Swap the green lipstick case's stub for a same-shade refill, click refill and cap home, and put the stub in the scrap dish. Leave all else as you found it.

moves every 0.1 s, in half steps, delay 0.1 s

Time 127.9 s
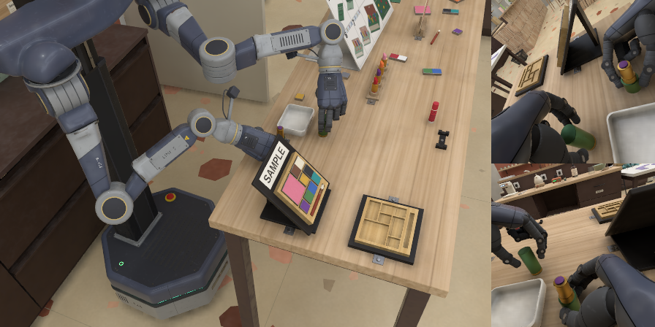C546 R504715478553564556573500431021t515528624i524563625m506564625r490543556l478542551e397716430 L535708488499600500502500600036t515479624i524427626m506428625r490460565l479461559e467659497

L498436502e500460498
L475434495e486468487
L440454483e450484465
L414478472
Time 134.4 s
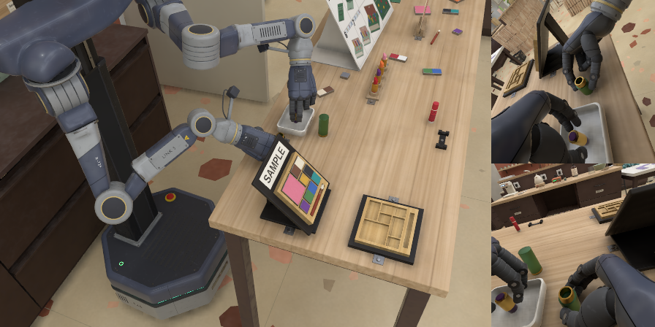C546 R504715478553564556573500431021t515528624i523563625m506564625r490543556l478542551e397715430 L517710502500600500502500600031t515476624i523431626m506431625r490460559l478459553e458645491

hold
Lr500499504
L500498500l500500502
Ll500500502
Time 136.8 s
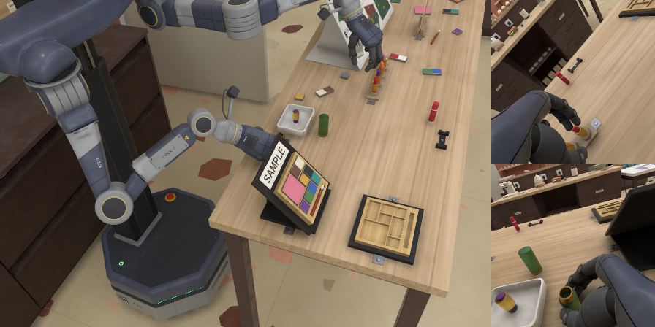C546 R504715478553564556573500431021t515528624i523563625m506564625r490543556l478542551e397715429 L569691532499600500422499563030t515476624i523430626m506430625r490460566l478461560e483640514

L567510541500466498500e533518550
L551520531500474498500
L527526516500486498500
L507524504
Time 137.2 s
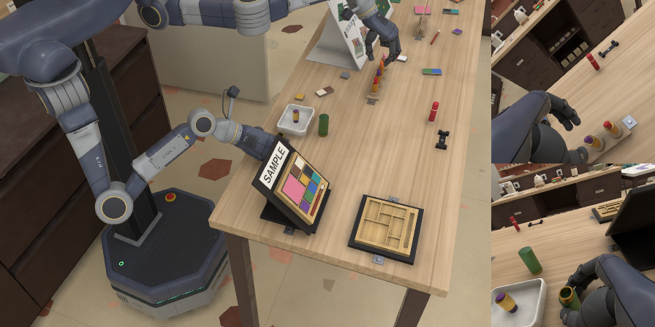C546 R504715478553564556573500431021t514528624i523563625m506564625r490543556l478542551e397715429 L582695540500600499411500545030t515476624i523430626m506430625r490460566l478461560e489643524

hold
hold
hold
hold
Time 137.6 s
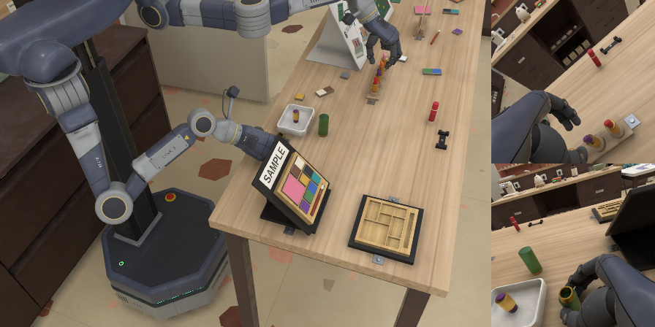C546 R504715478553564556573500431021t514528624i523563625m506564625r490543556l478542551e397715429 L582697540500600500410500544030t515476624i523430626m506430625r490460566l478461560e490645525

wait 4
L496512497
L497526495
L497538495
L498542500
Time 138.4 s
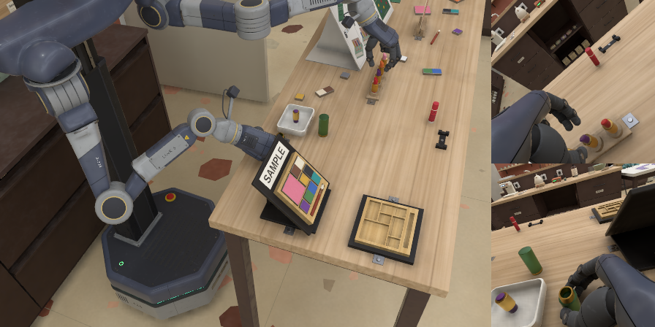C546 R504715478553564556573500431021t514528624i523563625m506564625r490543556l478542551e397715429 L582701539500600500410500544030t515476624i523430626m506430625r490460566l478461560e489648524

L498540500
L498530500
L498516500
hold
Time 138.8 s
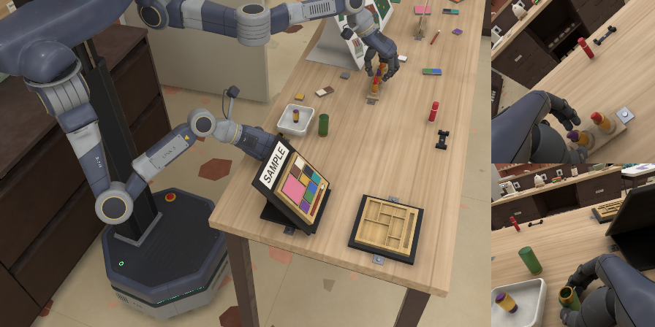C546 R504715478553564556573500431021t514528624i523563625m506564625r490543556l478542551e397715429 L582708539500600500410500544030t515476624i523430626m506430625r490460566l478461560e489651524

hold
Lt500497500i500505500m500504500
Lt500489500i500511500m500511500
Lt501493499i500504499m500503499r500500499l501500499
Lt500499500i500503500m500502500r500500501l501500500
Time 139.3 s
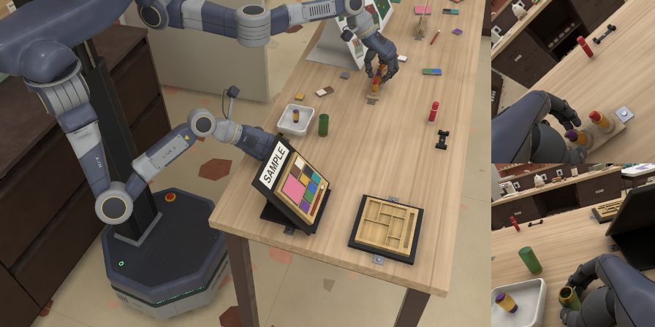C546 R504715478553564556573500431021t514528624i523563625m506564625r490543556l478542551e397715429 L582709539500600500410500544023t515473624i524435626m506434625r490460566l478461560e489652524

Lt500497500i500503500m500504500r500500501
Lt500499500m500504500r500500501
Lt500497501m500504500
Lt500496499i500504499m500502499r500500499
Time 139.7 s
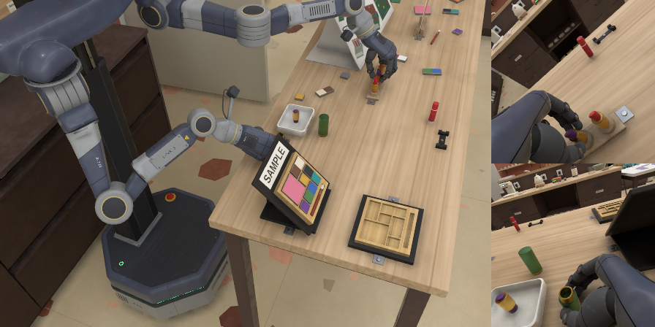C546 R504715478553564556573500431021t514528624i523563625m506564625r490543556l478542551e397715429 L582709539500600500410500544014t515468624i524439626m506439626r490460567l479461560e489651524

Lt501485495i499508497m499507497r500500497l500500498
Lt502478491i498511496m499510495l500500497
Lt502482493i498509496m499508496r500500497
L498488502t502484495i498509497m500509497r500500497l501500497e500490500
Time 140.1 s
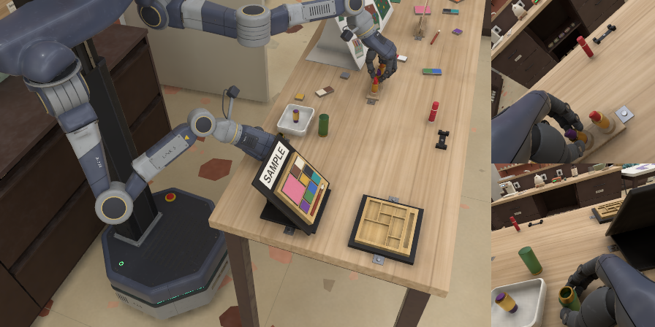C546 R504715478553564556573500431021t514528624i523563625m506564625r490543556l478542551e397715429 L582709539500600500410500544010t515466624i524441625m506440625r490460564l479461557e489651524

L498472502t502485495r500500497e500480502
L498452500t502484495r500500497l501499498
L496440497t502485495m500508496r500500497l500500498
L491422494500502500500t501486496i499508498m500507497l500500498
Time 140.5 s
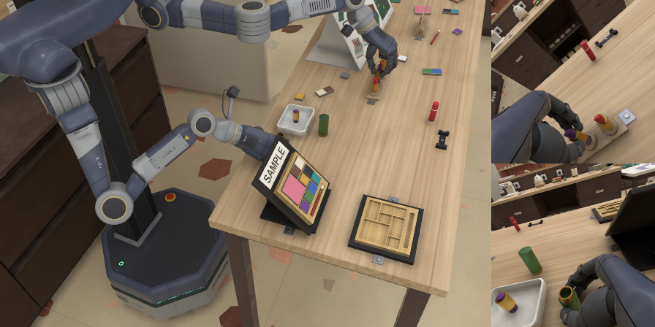C546 R504715478553564556573500431021t515528624i523563625m506564625r490543556l478542551e397715429 L582703539500600500410500544011t515466624i524441625m506441625r490460561l479461555e489648524

L479418485500508500500t501487496i499507498m500506497r500499497l500500498
L452444464500518500500t501488497l500499498e479466465
L428478444500528500500t501489497i498506498m500505498e463472443
L417496436500534500500t501491497i499505498r499499499l500499499e457478440
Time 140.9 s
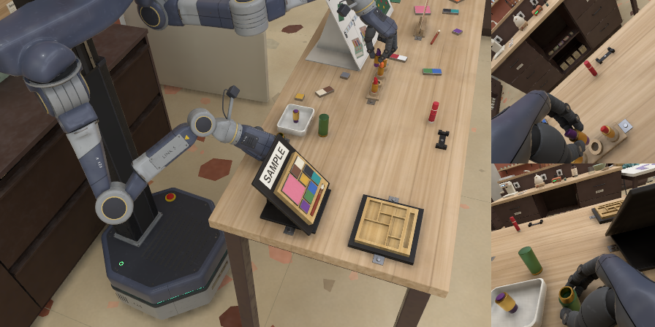C546 R504715478553564556573500431021t514528624i523563625m506564625r490543556l478542551e397715429 L575688534500600499415501553011t515467624i524441626m507441625r490459558l479460552e484639516

L416500433502536502500i499504498m500504498l500499499
L415500435502536502500t501492498r500499499
L415500435500536502500t501491498r500499499l500499499
L417500436500536500500t501488497i498506498m499506498r500498499e454486458
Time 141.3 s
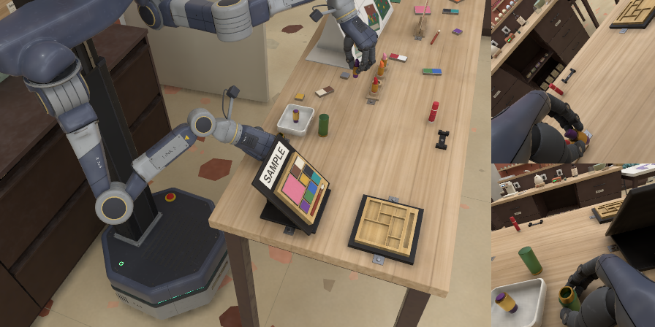C546 R504715478553564556573500431021t514528624i523563625m506564625r490543556l478542551e397715429 L559688521500600500429500571011t515467624i524441625m507440625r490459557l478459551e476637506

L417500436500536500500t501486496i498507498e449486459
L415500435500536502500e447492460
L417500436500536502500t501488496i499507498e448492465
L417500436500536502500t501489497i499506498e447492469
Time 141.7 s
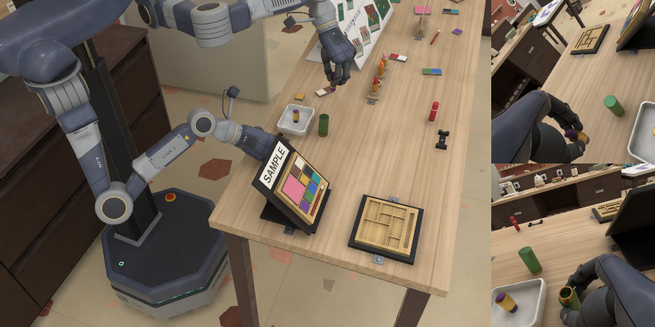C546 R504715478553564556573500431021t514528624i523563625m506564625r490543556l478542551e397715429 L541688507500600500451501587011t515467624i523441625m506440625r490457556l478458551e464634497

L417500438500536502500t501490497m500505498e443494470
L417500438500534500500t500491497e443496472
L417498436500534500500i499505498m500504498e441506471
L417500436502534502500t500491497e439524471
